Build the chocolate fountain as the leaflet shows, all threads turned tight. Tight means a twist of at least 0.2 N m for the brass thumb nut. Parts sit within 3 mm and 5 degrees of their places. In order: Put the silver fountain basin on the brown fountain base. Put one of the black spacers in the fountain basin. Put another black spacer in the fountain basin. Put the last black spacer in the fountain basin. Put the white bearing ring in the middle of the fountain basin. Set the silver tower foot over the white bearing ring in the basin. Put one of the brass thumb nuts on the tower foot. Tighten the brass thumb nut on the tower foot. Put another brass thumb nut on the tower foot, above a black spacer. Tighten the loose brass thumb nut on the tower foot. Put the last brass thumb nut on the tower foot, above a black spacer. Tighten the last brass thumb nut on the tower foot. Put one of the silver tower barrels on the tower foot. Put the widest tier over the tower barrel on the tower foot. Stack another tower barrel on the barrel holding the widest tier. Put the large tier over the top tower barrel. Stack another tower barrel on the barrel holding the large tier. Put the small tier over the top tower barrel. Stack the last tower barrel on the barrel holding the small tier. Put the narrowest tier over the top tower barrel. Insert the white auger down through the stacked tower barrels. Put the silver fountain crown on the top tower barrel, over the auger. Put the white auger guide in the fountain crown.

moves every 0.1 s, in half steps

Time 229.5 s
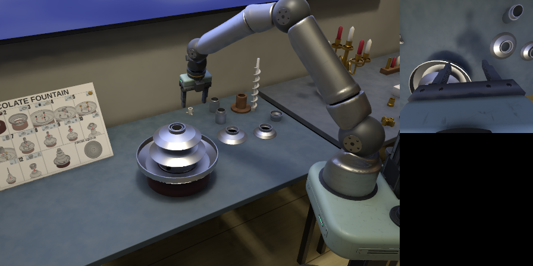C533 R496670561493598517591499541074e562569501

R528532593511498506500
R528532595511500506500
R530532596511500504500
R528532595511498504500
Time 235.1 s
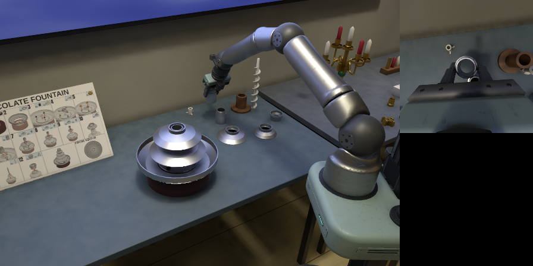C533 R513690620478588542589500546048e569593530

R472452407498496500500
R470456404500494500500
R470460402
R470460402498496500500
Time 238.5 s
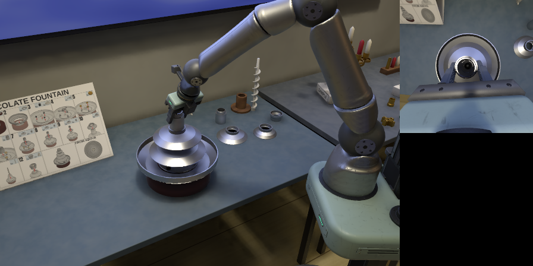C533 R480659513471588537579500561048e565553464

hold
hold
R500504500
R500508500
R500510500
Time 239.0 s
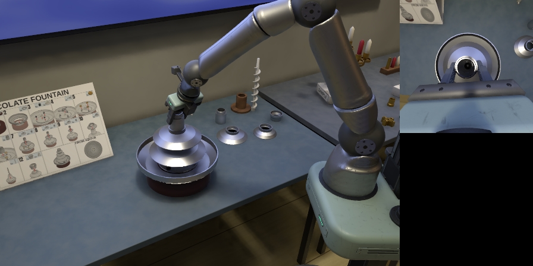C533 R480660513471588537579500561048e564554464

R500510500
hold
hold
R500502500500500500518
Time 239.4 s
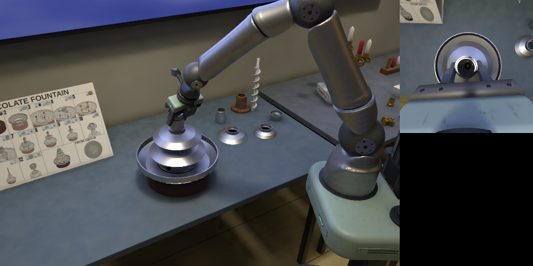C533 R480661513471588537579500561048e563554464

hold
hold
hold
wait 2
R500478500500500500516
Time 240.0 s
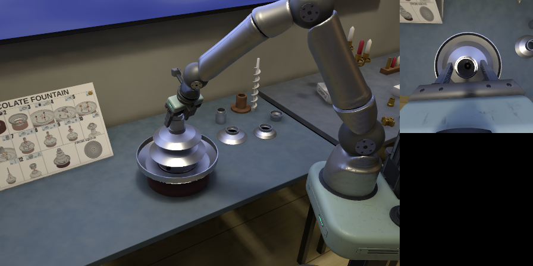C533 R480662513471588537579500561066e563554464

R500454500
R502430502
R508422510498500498500
R533444539493500495500
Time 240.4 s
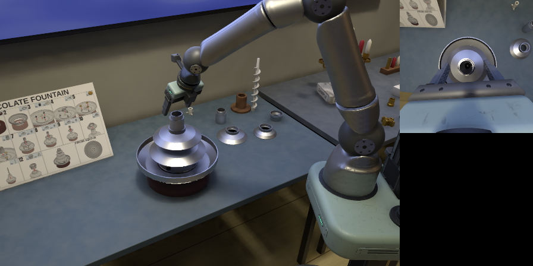C533 R481648514471588537579500561082e571550465

R556480568487500491500
R564506580486500489500
R564520578488500489500
R559542571489500492500
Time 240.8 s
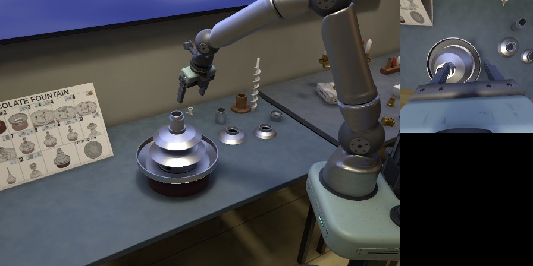C533 R494647530478593528579500561082e575550472

R554560566489500492500
R551570563489500492500e488522559
R551570563489500492500
R553570562489500492500
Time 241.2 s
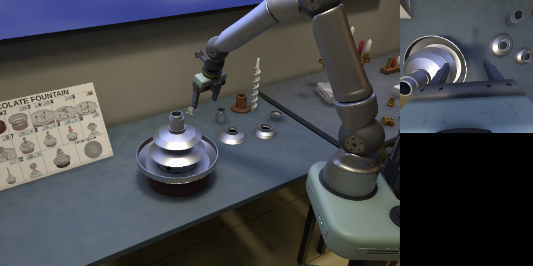C533 R506662544484597520579500562082e573554485

R551572559491500492500
R551570561491500492500
R551570563489500492500
R551570561489500492500
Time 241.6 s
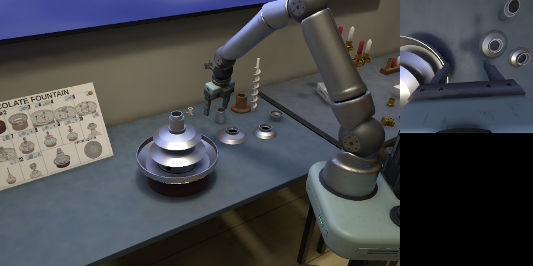C533 R517677558490599513579500562082e571562499

R551572561491500492500
R551570561491500492500
R551570561491502494500
R548568558491502494500
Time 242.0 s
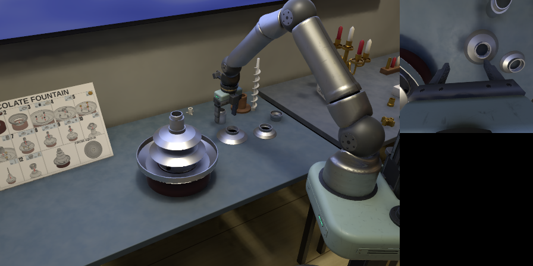C533 R529693572496600505579500561082e570574514

R544566554491500492500
R533554541495500495500
R521540527496500497500
R510520512
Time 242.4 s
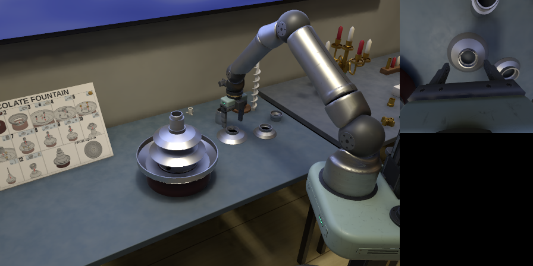C533 R536705581500600500579501561082e570585524

R504508503
hold
hold
hold
hold
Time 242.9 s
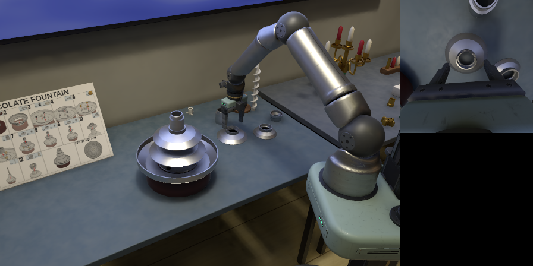C533 R537706581500600500579500561082e570586525

hold
R500516500
R500534500
R498538502
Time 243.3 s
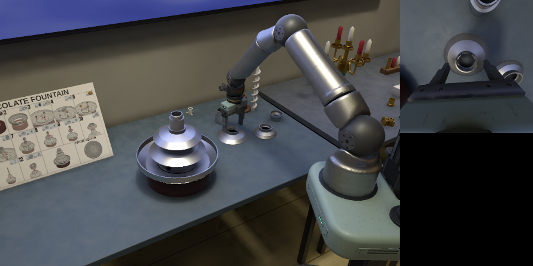C533 R537710581500600500579500561082e570588526

R498530500
R500518500
hold
hold
hold
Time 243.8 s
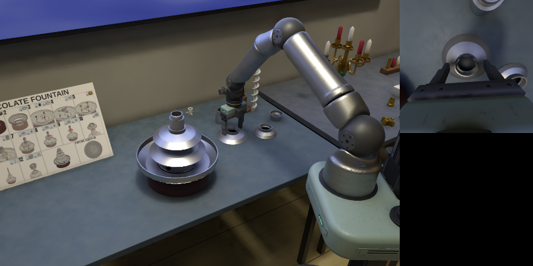C533 R536714581500600500579500561082e569591528

R500500500502500500462
hold
hold
hold
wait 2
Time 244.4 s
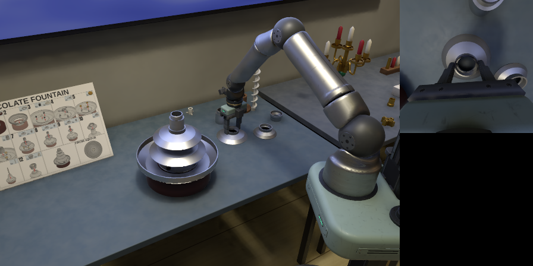C533 R536715581500600501579500561057e569590527

R498480498
R493458493
R484436480
R474426466
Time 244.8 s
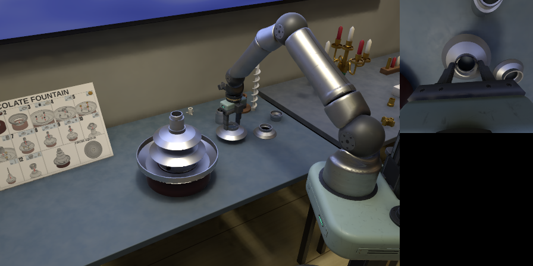C533 R535706579500600501579500561057e569585523

R464420454
R458422447
R456422444498500498500
R454422444e502456451
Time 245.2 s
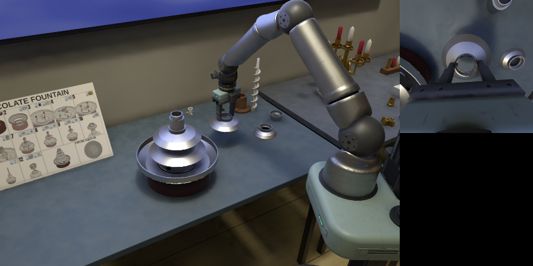C533 R526689568500600501579500561057e568573512

R454424444
R456424444
R454422444
R454422444
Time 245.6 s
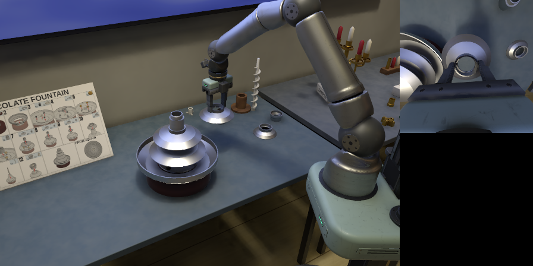C533 R517674557500600500579499561057e569564500

R454424444
R456424444
R454424444
R454424444
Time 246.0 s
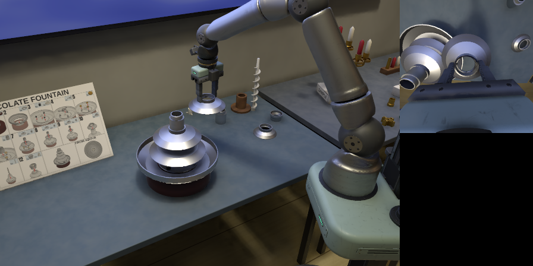C533 R506654543500600500579499561057e569558491

R452430442
R449438437
R443454429
R438472424
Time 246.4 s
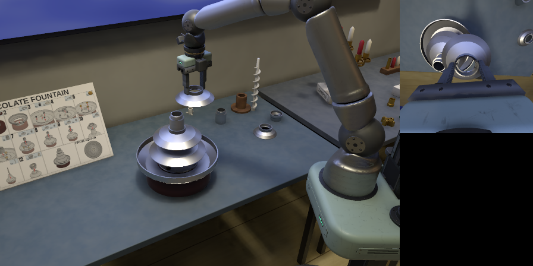C533 R494641529501600500579499561057e568556483

R438492424
R443508427
R458520447
R475526471
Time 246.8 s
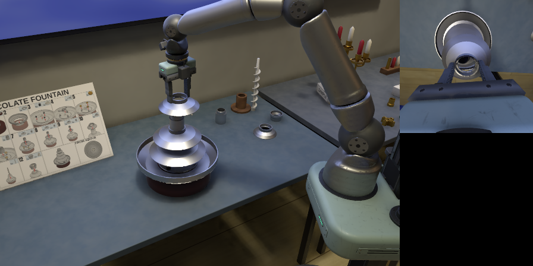C533 R482642513501600500579499561057e562558479

R490520490
R498506498
hold
hold
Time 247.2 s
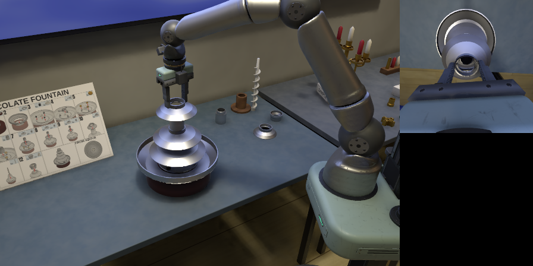C533 R481644512501600500579499561057e561559479

hold
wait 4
R500508500
R498516500
R498524500
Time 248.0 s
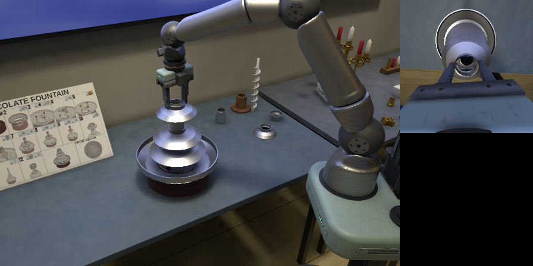C533 R481646512500600500579500561057e560559479

R500528500
R502530500
R500530500
R500526500
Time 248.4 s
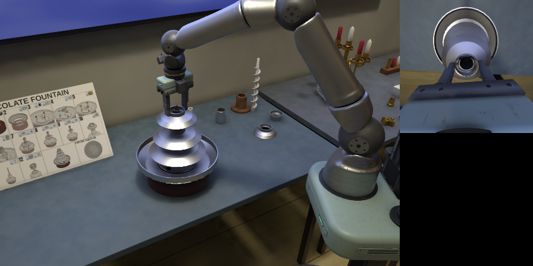C533 R481653512500600500579500561057e558561480

R500520500
R500510500
hold
hold
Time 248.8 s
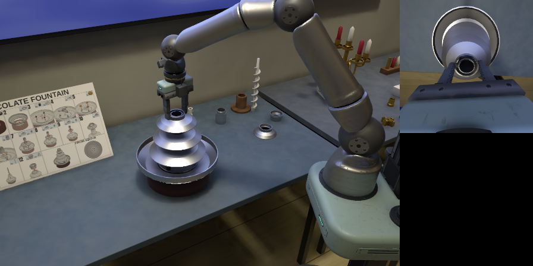C533 R481655512500600500579500561057e558561481

R500502500500500500517
hold
hold
hold
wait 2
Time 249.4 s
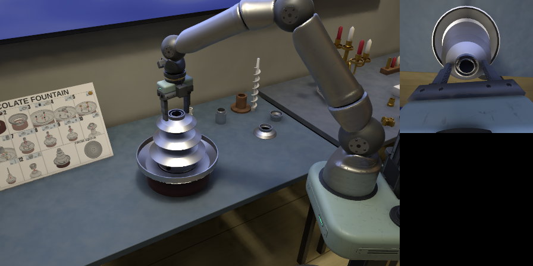C533 R481656512500600500579500561074e558561481

R500480500
R502460502
R510452520
R520456543
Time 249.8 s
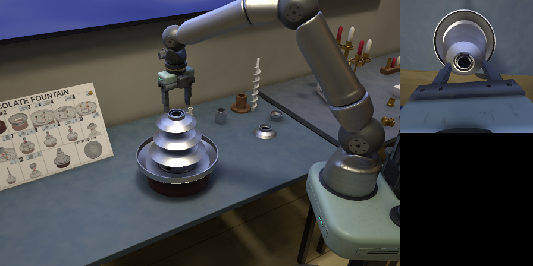C533 R482647515500600500579500561074e560560480

R529474567
R537496583e517502536
R539520589
R540536587
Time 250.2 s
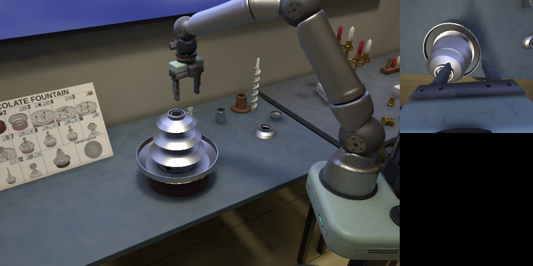C533 R490648533500600500579500561074e563560487

R537546583
R537550581
R537552581
R537552581
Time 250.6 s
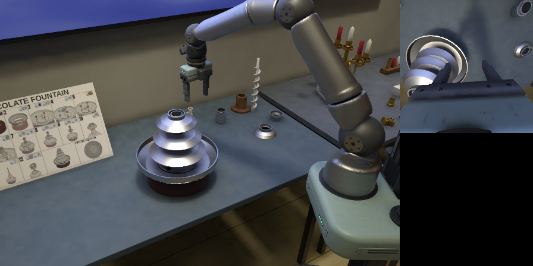C533 R498659552500600500579500561074e563565497

R537550581
R537550581
R537552581
R535552580
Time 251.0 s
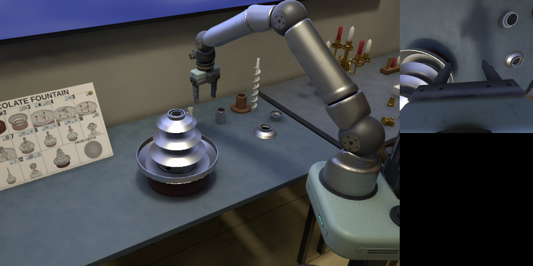C533 R507671570500600500579500561074e562573508

R535550580
R535550580
R537552581
R537552581
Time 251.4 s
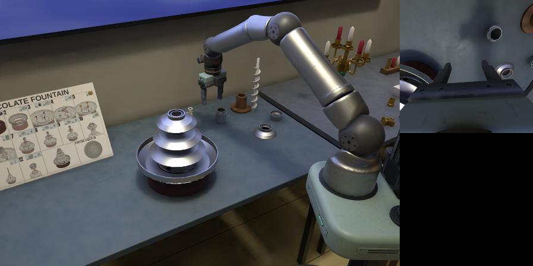C533 R515682588500600500579500561074e563585520

R537552581
R537552581
R536550576
R531548569502500502500
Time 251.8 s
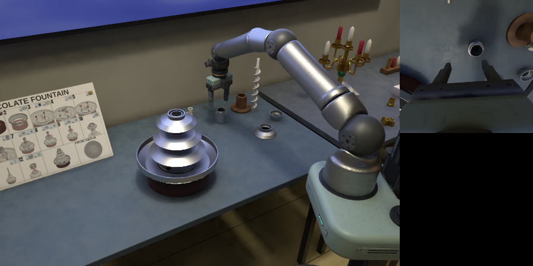C533 R523693605500600500579500561074e565600531

R522542551
R516534534
R507518516
hold
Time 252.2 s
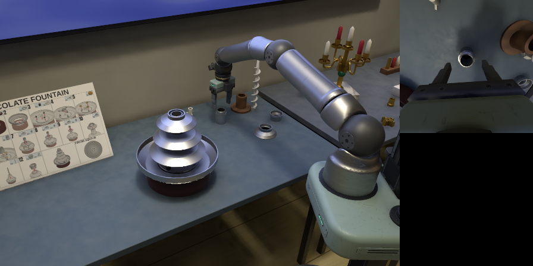C533 R526699611499600500579500561074e567611536

hold
hold
R500500500
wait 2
R500516500
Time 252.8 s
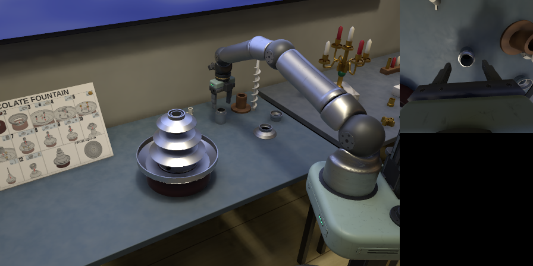C533 R526700611499600500579500561074e567611536

R502534500498500498500
R502546500
R500550500
R498542500
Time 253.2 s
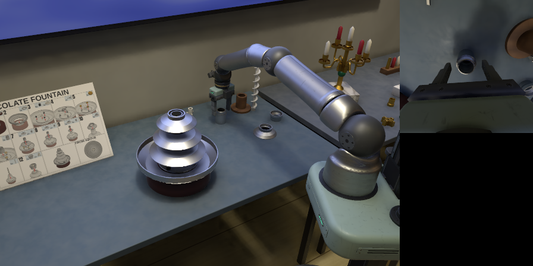C533 R526710611501600499579500561074e566617537

R498532500
R500516500
hold
R500500502
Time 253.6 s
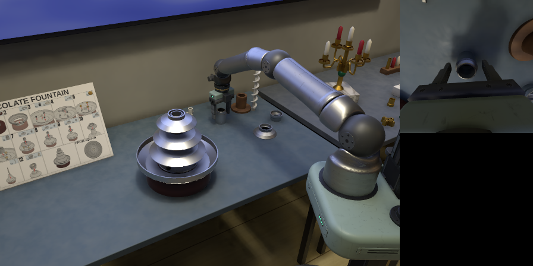C533 R526713611501600500579500561074e565620538

hold
hold
R500500498500500500462
hold
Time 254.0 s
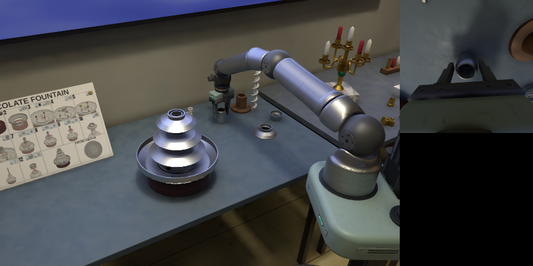C533 R526713611501600500579500561049e565620538

hold
hold
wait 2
R498480498
R496458491
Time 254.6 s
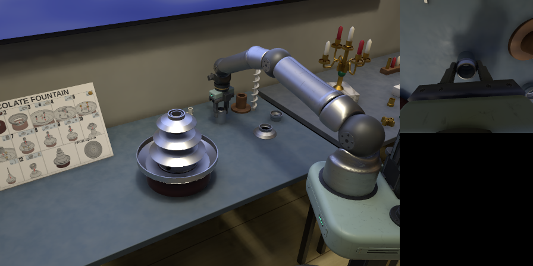C533 R525710611500600500579500561049e565619538

R487438471
R477432451
R470430435e498410461
R468434426
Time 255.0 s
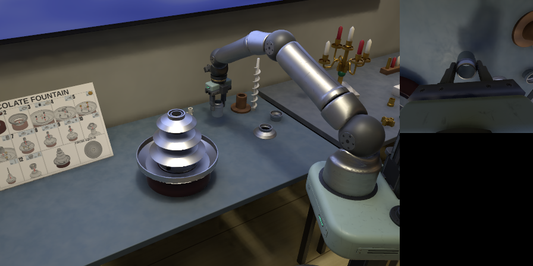C533 R520696599500600500579500561049e564601531

R467436422
R463436419
R465436422
R464436424
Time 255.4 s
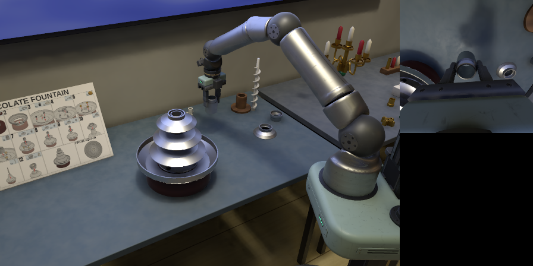C533 R512681582500600500579500561049e563584519

R465436422
R465438422
R465436422
R465436422
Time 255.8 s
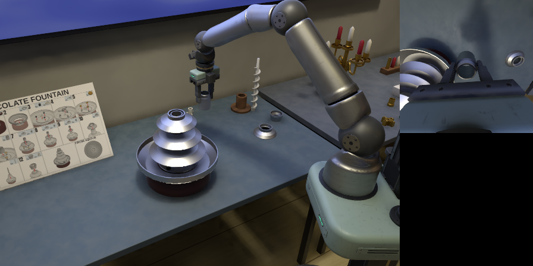C533 R504667564500600500579500561049e562572507

R465436422
R463438421
R465438422
R465436422
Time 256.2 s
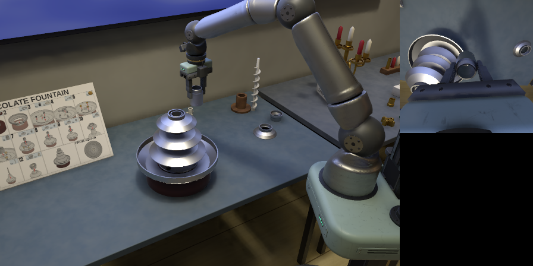C533 R496653546500600500579500561049e563564495

R464436424
R463438421
R463444419
R461454417
